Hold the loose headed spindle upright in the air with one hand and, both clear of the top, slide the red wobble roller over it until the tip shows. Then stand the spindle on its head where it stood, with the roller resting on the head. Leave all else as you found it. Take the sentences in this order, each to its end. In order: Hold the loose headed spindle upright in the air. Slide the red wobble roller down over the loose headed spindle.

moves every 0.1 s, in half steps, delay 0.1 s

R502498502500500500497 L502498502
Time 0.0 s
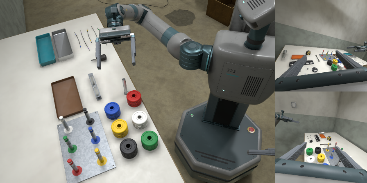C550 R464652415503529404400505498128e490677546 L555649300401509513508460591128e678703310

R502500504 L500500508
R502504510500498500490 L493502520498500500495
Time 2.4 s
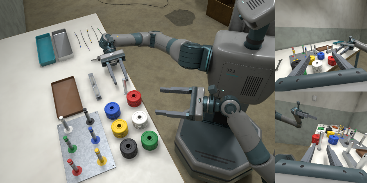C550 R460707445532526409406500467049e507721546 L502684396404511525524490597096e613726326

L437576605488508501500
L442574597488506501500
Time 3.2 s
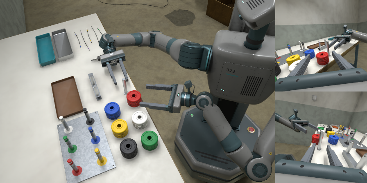C550 R460707445532526409406500467049e507721546 L487702417405512528529500596096e599739344

hold
hold
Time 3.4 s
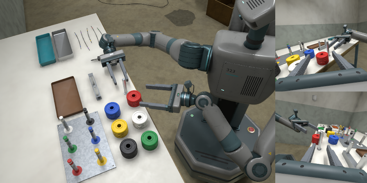C550 R460707445532526409406500467049e507721546 L487702418405512529529500596096e599739345

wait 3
R504496502 L504496502
hold
hold
L504496500
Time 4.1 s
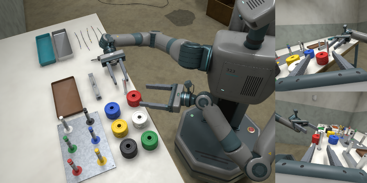C550 R461707445532526409406500467049e507721546 L487701418405512529529500596096e599738345

hold
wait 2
R508506492500500500495
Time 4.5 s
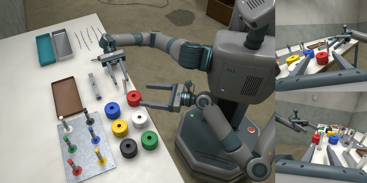C550 R461707445532526409406500467049e507721546 L487701418405512529529500596096e599738344

R513516483500500500486
R522530463
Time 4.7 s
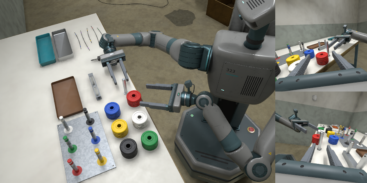C550 R461708444532526409406500467035e508722546 L487701418405512529529500596096e599738344

R528538447500500502497
R528532445
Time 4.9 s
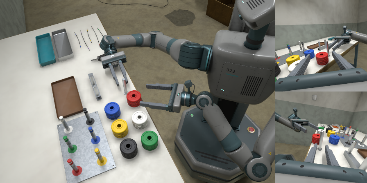C550 R462709442532526409406500467035e508722545 L487701418405512529529500596096e599738344

R524520453
R515510471500500500500
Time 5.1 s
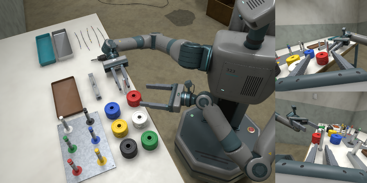C550 R465713436532526409406500467032e508725544 L487701418405512529529500596096e599738344

hold
R504500494
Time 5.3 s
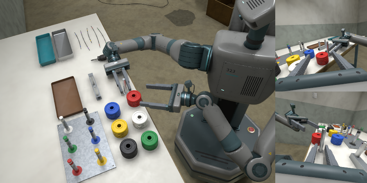C550 R466714434532526409406500467032e508725544 L487701418405512529529500596096e599738344

R502498498500500500468
hold
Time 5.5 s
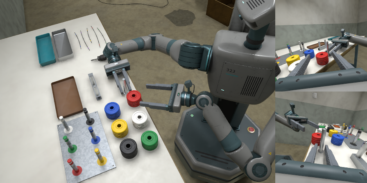C550 R466714434532526409406500467032e508725544 L487701418405512529529500596096e599738344

hold
hold
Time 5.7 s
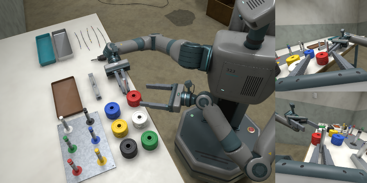C550 R466714433532526409406500467015e508725544 L487701418405512529529500596096e599738344

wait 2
R502484502
R502468502
